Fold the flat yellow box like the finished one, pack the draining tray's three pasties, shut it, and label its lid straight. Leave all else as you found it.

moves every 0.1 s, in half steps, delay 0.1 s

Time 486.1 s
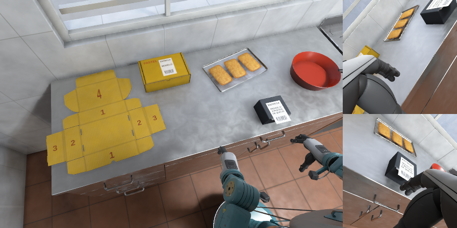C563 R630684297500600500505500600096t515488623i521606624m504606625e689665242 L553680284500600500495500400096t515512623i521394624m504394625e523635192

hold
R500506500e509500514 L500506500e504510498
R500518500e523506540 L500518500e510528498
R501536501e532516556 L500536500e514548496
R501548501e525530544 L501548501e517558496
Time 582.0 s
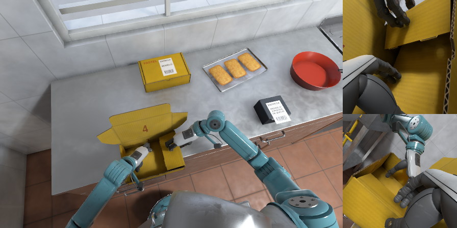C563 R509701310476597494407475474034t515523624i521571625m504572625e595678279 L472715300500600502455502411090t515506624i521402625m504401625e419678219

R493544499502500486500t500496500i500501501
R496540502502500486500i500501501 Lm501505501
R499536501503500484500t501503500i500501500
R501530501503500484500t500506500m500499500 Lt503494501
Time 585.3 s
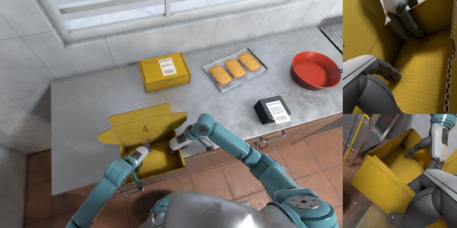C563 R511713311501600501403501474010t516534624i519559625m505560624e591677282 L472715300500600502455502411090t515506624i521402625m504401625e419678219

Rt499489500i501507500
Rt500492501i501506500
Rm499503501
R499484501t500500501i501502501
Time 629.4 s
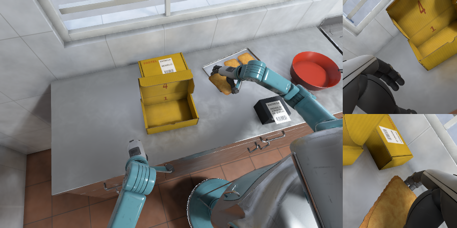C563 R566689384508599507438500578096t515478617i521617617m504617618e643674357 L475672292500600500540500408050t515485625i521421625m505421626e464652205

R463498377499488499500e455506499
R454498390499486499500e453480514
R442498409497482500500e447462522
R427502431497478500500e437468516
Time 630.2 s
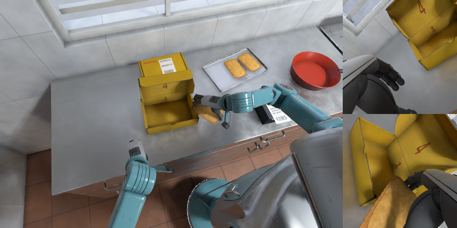C563 R542689348507599508420501560096t515478617i521617617m504617618e619670357 L475672292500600500540500408050t515485625i521421625m505421626e464652206

R388504490499470501500
R388504490500470503500
R388504490500470503500
R418504493500478503500
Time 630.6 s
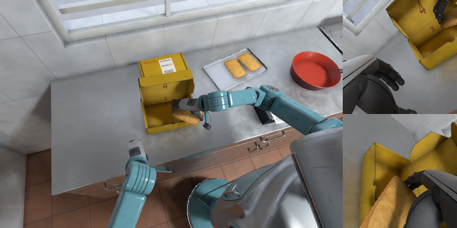C563 R519690345506599509409501542096t515478617i521617617m504617618e603668353 L475672292500600500540500408050t515485625i521421625m505421626e464652206

R459500498t501506503i499492503
hold
hold
hold
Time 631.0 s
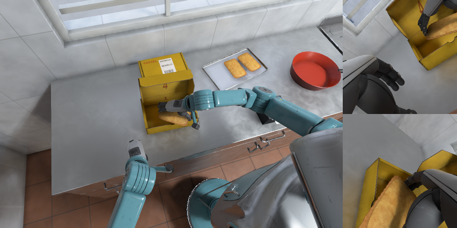C563 R508690344504599510406501533096t515477617i521616618m504617618e596665350 L475672292500600500540500408050t515485625i521421625m505421626e464652206

R481504536
R464512570
R464528573
R476546551
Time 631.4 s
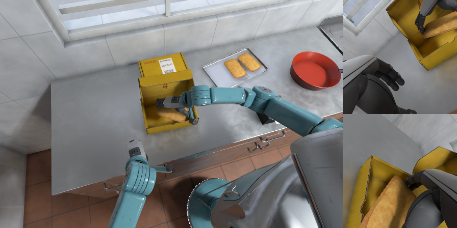C563 R504692351504599509406500533096t515477617i521616618m504617618e594664350 L475672292500600500540500408050t515485625i521421625m505421626e464652205

R487566526
R495578512e505526491
R499580507
R500572506
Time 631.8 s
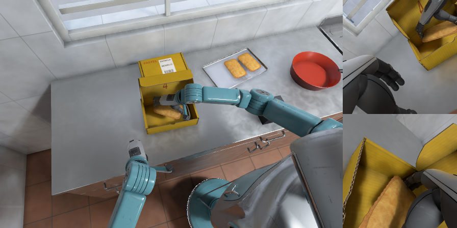C563 R500704358504599509406500533096t515477617i521616618m504617618e593667347 L475672292500600500540500408050t515485625i521421625m505421626e464652205

R500556503
R500540500t498505502i500495502m501500500
R500522500t500502501i500498501m501500500
Rt500499500i500501500m500501500
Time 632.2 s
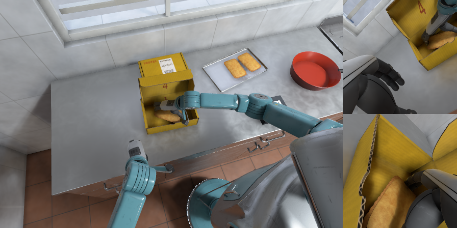C563 R500716359504599509406500533096t515477617i521616618m504617618e594672345 L475672292500600500540500408050t515485625i521421625m505421626e464652206

Rt500499499i500501499m500501499
Rt500498498i500502498m500502498
Rt502497498i500502498m500503498
Rt498497498i500503498m500503498
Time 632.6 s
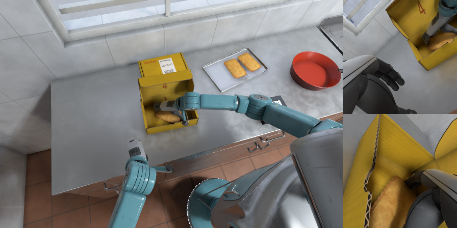C563 R500717359503599510406500533096t515475616i521618616m504618617e594672345 L475672292500600500540500408050t515485625i521421625m505421626e464652206

Rt500497498m500503498
R500492500t500499499i500501499m500501499
R501456499t501499499
R500414497i500501500m500500501
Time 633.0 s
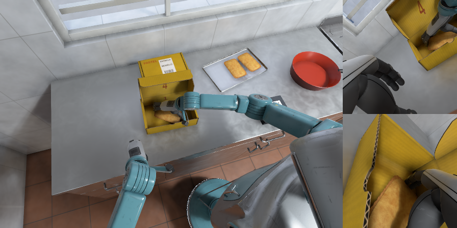C563 R500716359504599510406500533096t515472614i521621614m504621614e594672345 L475673292500600500540500408050t515485625i521421625m505421626e464652206

R501394496m500501501
R504396490i500501500
R518420468494504500500e505472518
R536446446490508502500
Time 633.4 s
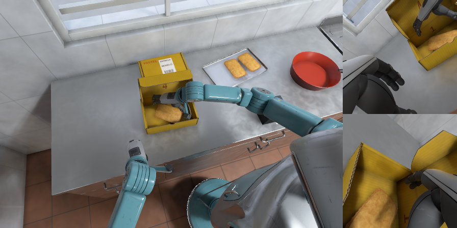C563 R501695357503600509406500533096t515472613i521622614m504622615e593665348 L475672292500600500540500408050t515485625i521421625m505421626e464652205

R556470435489510503500
R569482439489514503500
R590490463493520502500
R609492490500526497500
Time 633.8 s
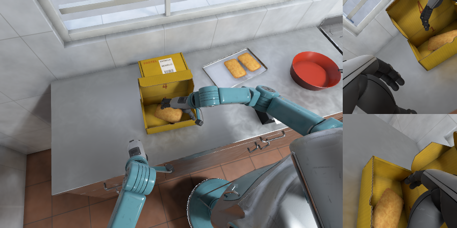C563 R513689344501600502409500541096t515472613i521622614m504622615e599667352 L475672292500600500540500408050t515485625i521421625m505421626e464652206

R621494513504530496500
R624494518505530494500
R623494525505530494500e582498523
R618494531505528494500e591472531
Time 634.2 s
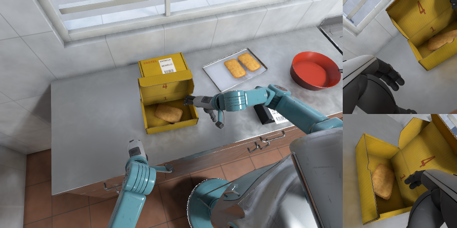C563 R538687347503600505419500559096t515472613i521622614m504622615e615671356 L475672292500600500540500408050t515485625i521421625m505421626e464652206

R608494547505526494500e601448535
R597496563503524494500e602452525
R583496584500522497500
R573496598500518497500
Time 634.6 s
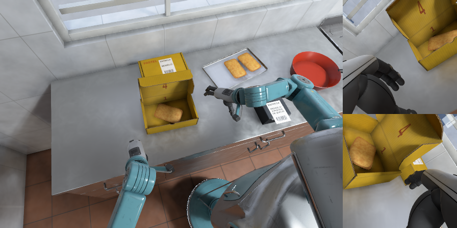C563 R560686358507600507431500573096t515472613i521622614m504622615e635663362 L475672292500600500540500408050t515485625i521421625m505421626e464652205

R566496609501518499500
R562496610500516500500
R561496612500516500500
R561496612500516500500
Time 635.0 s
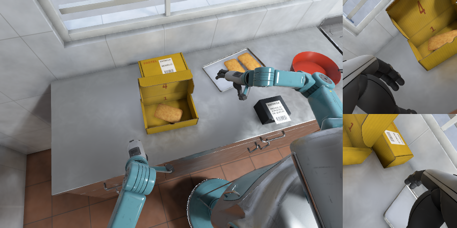C563 R573685380508600506441500581096t515472613i521622614m504622615e653659361 L475672292500600500540500408050t515485625i521421625m505421626e464652205

R562496610501516499500
R562496610503516500500
R562496610503516500500
R563496612500516500500
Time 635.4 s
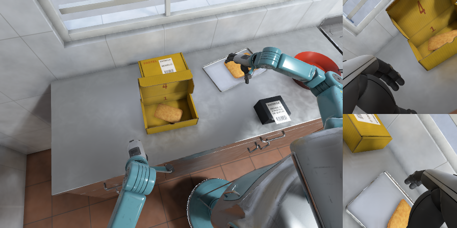C563 R586684403509599505451500587096t515472613i521622614m504622615e661655360 L475672292500600500540500408050t515485625i521421625m505421626e464652205

R561496612501516501500
R557496603503514500500
R536498565503510500500
R513498525
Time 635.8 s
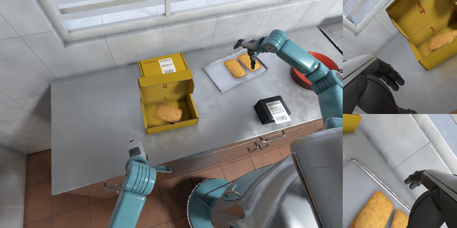C563 R599683425510599504460500592096t515472613i521622614m504622615e662653360 L475672292500600500540500408050t515485625i521421625m505421626e464652205

hold
hold
hold
R498540511500498500500
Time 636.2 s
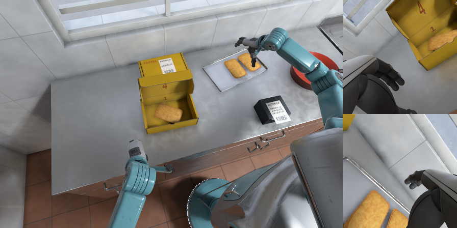C563 R599683427509599505461499592096t515472613i521622614m504622615e661653360 L475672292500600500540500408050t515485625i521421625m505421626e464652205

R496580526
R494600530500496500500
R496596529
R498586520
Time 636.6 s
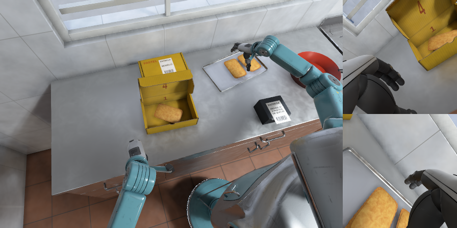C563 R598699431509599504459500591096t515472613i521622614m504622615e659658360 L475672292500600500540500408050t515485625i521421625m505421626e464652205

R498576511
R499568507
R499558501
R500536500
